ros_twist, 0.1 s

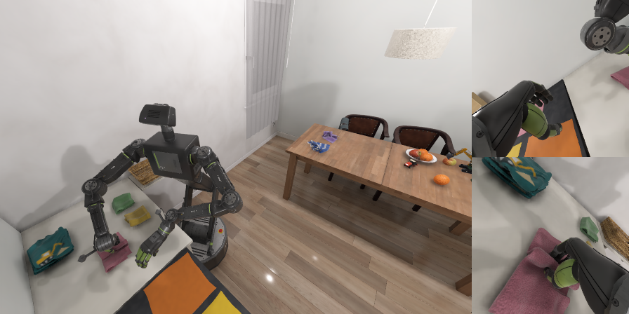R 485 -224 779, 0 0 -100, -48 -88 0, 7, tips 16 41 122, 21 63 125, 4 63 124, -13 60 122, -28 61 109. L 514 86 918, 38 -16 -91, -84 35 -42, 52, tips 15 -14 124, 21 -80 125, 4 -81 125, -13 -81 122, -27 -83 109. Base. Camera 789 621 1774, -78 -23 -58, -26 97 -4

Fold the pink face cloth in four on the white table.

right_twist: {linear: {x: -0.003, y: 0.002, z: 0.006}, angular: {x: 0.00, y: 0.00, z: 0.00}}
right_gripper: {position: 0.000}
right_thumb: {thumb_x: 0.000, thumb_y: 0.000, thumb_z: 0.000}
right_index: {index_x: 0.000, index_y: 0.000, index_z: 0.000}
right_middle: {middle_x: 0.000, middle_y: 0.000, middle_z: 0.000}
right_ring: {ring_x: 0.000, ring_y: 0.000, ring_z: 0.000}
right_little: {little_x: 0.000, little_y: 0.000, little_z: 0.000}
left_twist: {linear: {x: 0.000, y: 0.000, z: 0.000}, angular: {x: 0.00, y: 0.00, z: 0.00}}
left_gripper: {position: 0.052}
left_thumb: {thumb_x: 0.000, thumb_y: 0.000, thumb_z: 0.000}
left_index: {index_x: 0.000, index_y: 0.000, index_z: 0.000}
left_middle: {middle_x: 0.000, middle_y: 0.000, middle_z: 0.000}
left_ring: {ring_x: 0.000, ring_y: 0.000, ring_z: 0.000}
left_little: {little_x: 0.000, little_y: 0.000, little_z: 0.000}
cmd_vel: {linear: {x: 0.000, y: 0.000}, angular: {z: 0.00}}
